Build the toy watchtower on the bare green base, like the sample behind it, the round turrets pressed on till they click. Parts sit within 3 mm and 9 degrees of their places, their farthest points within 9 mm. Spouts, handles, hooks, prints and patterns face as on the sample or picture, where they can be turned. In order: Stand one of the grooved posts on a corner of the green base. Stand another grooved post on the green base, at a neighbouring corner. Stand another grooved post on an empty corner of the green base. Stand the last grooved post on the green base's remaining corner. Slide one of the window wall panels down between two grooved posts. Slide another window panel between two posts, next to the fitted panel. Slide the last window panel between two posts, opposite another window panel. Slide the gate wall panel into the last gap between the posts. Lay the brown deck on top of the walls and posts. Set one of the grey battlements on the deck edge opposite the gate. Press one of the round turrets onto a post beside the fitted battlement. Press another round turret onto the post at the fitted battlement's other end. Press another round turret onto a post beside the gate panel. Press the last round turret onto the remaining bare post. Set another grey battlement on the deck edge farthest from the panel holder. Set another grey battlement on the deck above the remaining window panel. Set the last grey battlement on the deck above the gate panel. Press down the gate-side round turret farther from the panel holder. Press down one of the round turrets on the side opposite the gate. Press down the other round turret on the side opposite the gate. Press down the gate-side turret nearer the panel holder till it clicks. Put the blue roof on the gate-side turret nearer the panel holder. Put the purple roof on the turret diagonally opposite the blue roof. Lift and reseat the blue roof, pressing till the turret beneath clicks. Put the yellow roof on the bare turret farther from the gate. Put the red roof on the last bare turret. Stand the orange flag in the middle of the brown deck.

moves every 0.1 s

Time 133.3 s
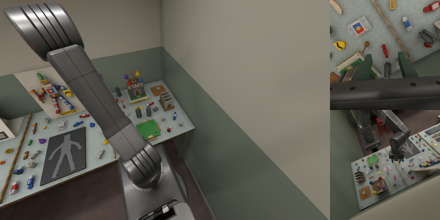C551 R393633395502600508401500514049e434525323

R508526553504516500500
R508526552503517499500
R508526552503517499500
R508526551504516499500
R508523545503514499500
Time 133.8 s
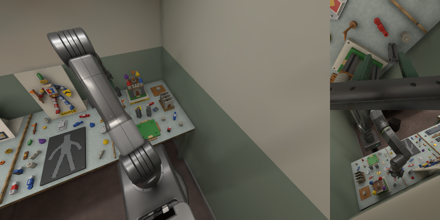C551 R397648424507599513410500544049e428544344

R506518537503511499500
R504513528502509500500
R503509518502506500500
R503504509
R501500502501501500500
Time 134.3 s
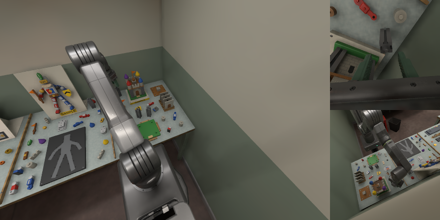C551 R399655437510599514418500557049e426555353

hold
hold
hold
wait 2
R501498499
hold
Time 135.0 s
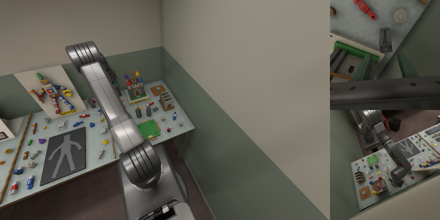C551 R399655437510598514418500557049e426555353

hold
hold
R500506499500499500500
R499514499
R499522499
R499526500
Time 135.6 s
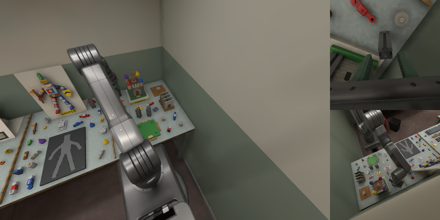C551 R399662437510598514418500557049e425558354

R500527500500499500500
R500524499
R501518499
R501511499
R501505499
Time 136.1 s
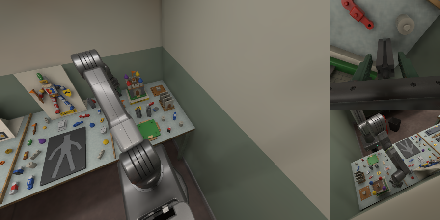C551 R399673437510598514417500556049e423564357

hold
hold
R501499500500500500466
hold
hold
R500499499
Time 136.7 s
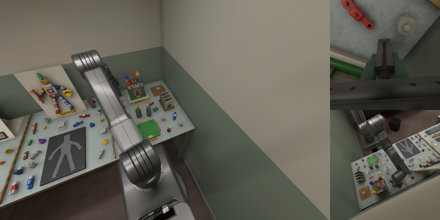C551 R399673437510598514417500556027e423565357

hold
hold
R501499499
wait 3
R501490499
R501480499
R501468499
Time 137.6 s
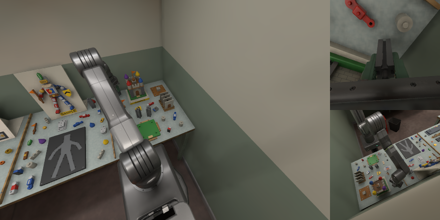C551 R399667437510598514417500556027e424562356

R502460497500501500500
R506455491500502500500
R512455483500503500500
R520462471500506500500
R527472461500508500500
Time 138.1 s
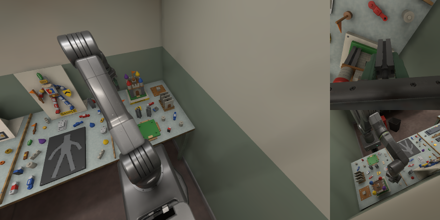C551 R405645428511598514421500562027e430545347

R532483453499509500500
R535491449499510500500
R537495448500510500500
R537496447500510500500
R537496447499510499500
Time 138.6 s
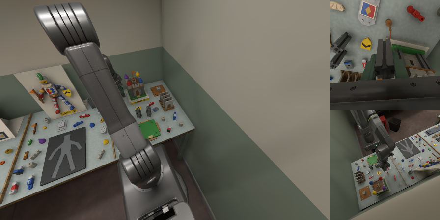C551 R425641400512598512434499575027e442525329

R536496447499510499500
R536496447499511500500
R536496447500511500500
R536497448500510500500
R535500448499510500500
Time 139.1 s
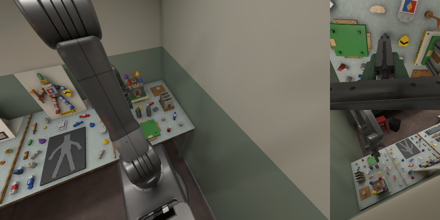C551 R444640371515599509450499587027e455513311

R533512452499509500500
R529526458500508499500
R519536472500506499500
R509539485499503500500
R504533494
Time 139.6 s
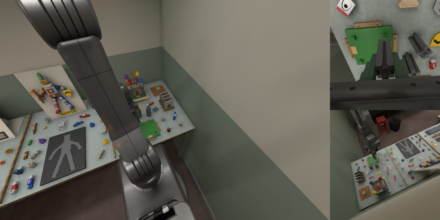C551 R455656355516598506460501592027e454514313

R501523498
R500511499
hold
hold
R500506501
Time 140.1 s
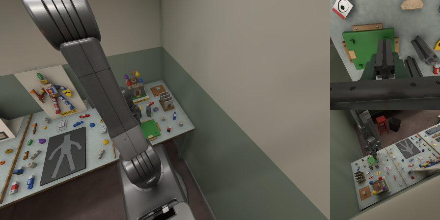C551 R455661355516599506460500592027e450517319

R500513501
R500513501
R500509500
R501508499
R501508499
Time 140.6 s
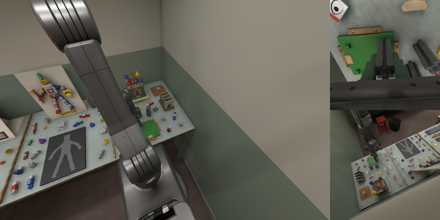C551 R455667356516599506460500592027e446521325

R501508499500501500500
R501508499
R501506499500500500500
hold
R501503499
hold
R500500500500500500500
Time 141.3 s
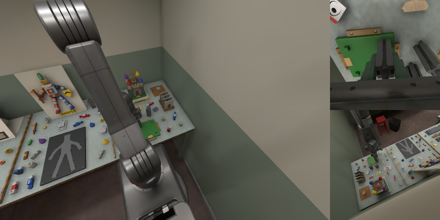C551 R455669356516598507461500592027e445523328

hold
hold
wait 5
R500500500500500500515
hold
hold
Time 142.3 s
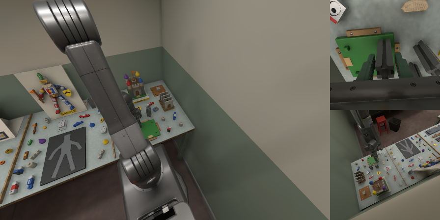C551 R455669356516598507461500592042e445523328

hold
R501499499
R501495499
R501488499
R501478499
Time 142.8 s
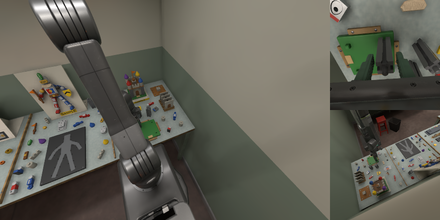C551 R455665355516598507461500592042e446521325

R501467499
R500462502500497501500
R499462507499493502500
R498473515498485502500
R496489524498476503508
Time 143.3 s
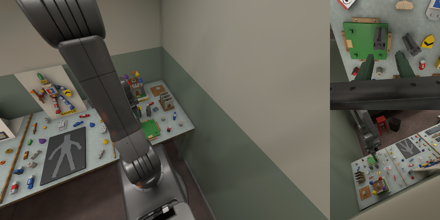C551 R454648361512599507445500584042e458512309

R496501529497472504500
R495505530496470505500
R495506530495470504500
R496507529495470503500
R497510522496475502500
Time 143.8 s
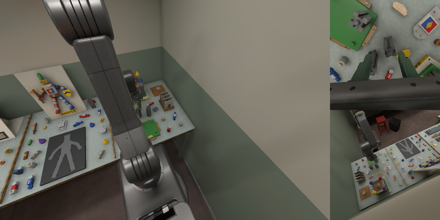C551 R452652376501600502410500543050e457516321

R498513514497484501500
R499510506499492501500
hold
R501500499
hold
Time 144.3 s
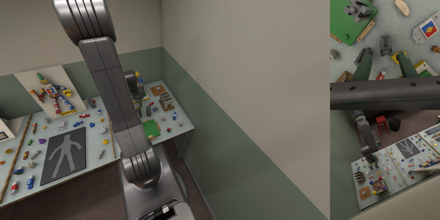C551 R451655379500600500405500533050e456520328

hold
hold
R500506499
R499514499
R499522499
R499526499
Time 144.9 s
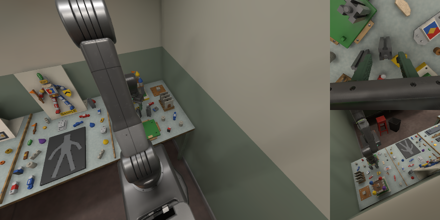C551 R451661379500600500405500533050e454523332

R500526499
R500523499500500500500
R500518499
R500512499
R501506499
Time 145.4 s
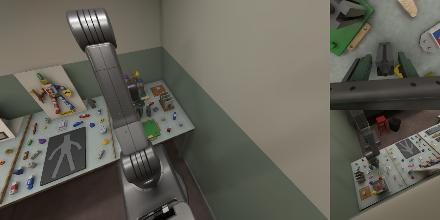C551 R451673379500600500405500533050e450530341

hold
R500499500
R500499500500500500466
hold
hold
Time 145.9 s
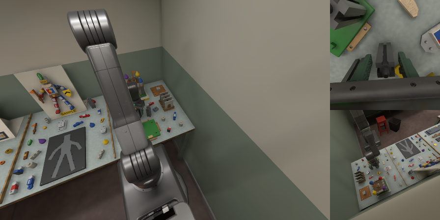C551 R451673379500600500405500533050e450530341

hold
R500499499
hold
hold
hold
R500491499
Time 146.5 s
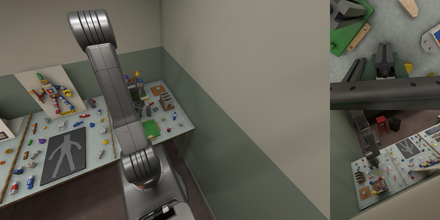C551 R451673379500600500405500533027e450530341

R500482499
R501472499
R501464499
R502459498500498500500
R505458496500495500500
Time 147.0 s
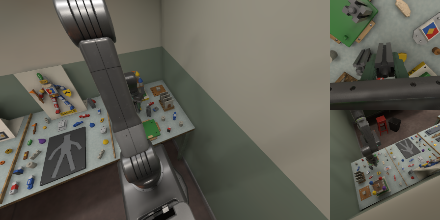C551 R452655379500600500405500530027e455521329

R514460491500489500500
R523466486500481500500
R530481481500475499500
R534497479500472499500
R535511479500471500500
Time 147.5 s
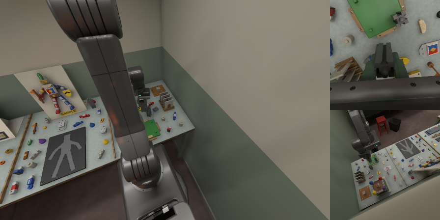C551 R466644370499600500401500489027e466512314

R533521480500473500500
R525528485500479499500
R516532490500486499500
R507528495500493499500
R502519498500497500500
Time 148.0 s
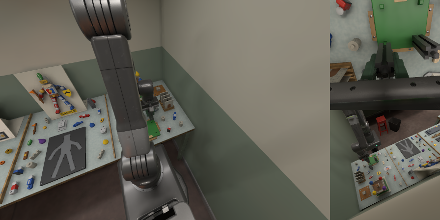C551 R476659364500600500408500461027e467516325

R500509498500499500500
hold
R500499499
hold
R500501500
R500506500
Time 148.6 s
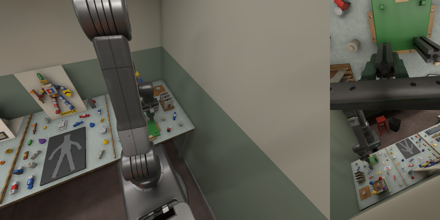C551 R476661364500600500408500461027e467518328

R500512500
R500512500
R500510500
R500508499
R500507499
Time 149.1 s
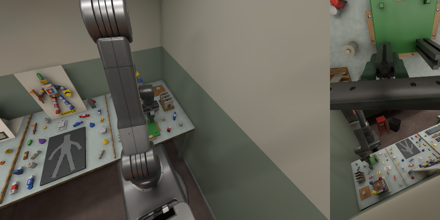C551 R476667364500600500408500461027e466522334

R500508499
R500509499
hold
hold
R500499499
hold
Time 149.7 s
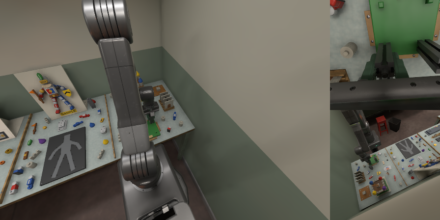C551 R476669364500600500408500461027e465523336

hold
hold
R500500500500500500515
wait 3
R500499499
R500493499
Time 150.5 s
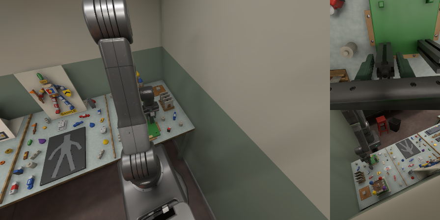C551 R476669365500600500408500461042e465523336

R500486499
R500475499
R500465499
R494460501500497499500
R485461503500494499495
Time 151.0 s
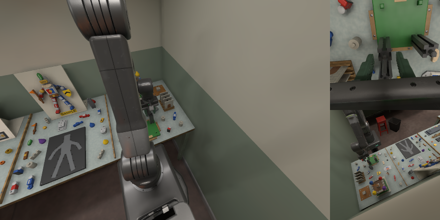C551 R475654365500600500409500459042e468515321

R468475509500488500500
R452492516500482500500
R442502519500479500500
R440504519500478501500
R441504519500478501500
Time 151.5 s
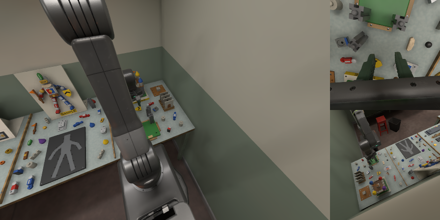C551 R449649373501600500427501432037e457515319

R441504519500478501500
R441504519500478501500
R441504518500478501500
R442504518500478501500
R442504519500479501500
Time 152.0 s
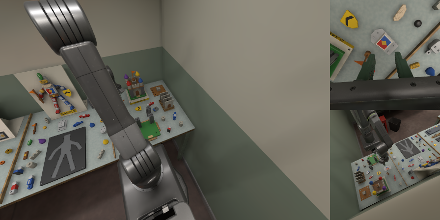C551 R417651383500600500461500408037e441524326

R442503519500479500500
R442503518501478500500
R442503518501478501500
R442503519500478501500
R443503519500479501500
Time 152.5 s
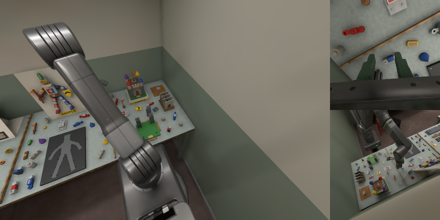C551 R384653394501600500502500400037e423537332

R443503518500479501500
R449503516500481501500
R456503514500483501500
R467501511501487501500
R477500508501491501500
